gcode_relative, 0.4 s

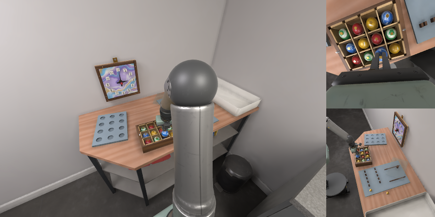R 479 -155 114, 20 -5 -98, -33 -94 -2, 8. Camera 9 109 704, 69 -37 -62, -47 -88 0

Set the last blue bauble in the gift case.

G91 G1 X0.8 Y-0.4 Z-38.2 A0.7 B0.6 C0.0 S7.4
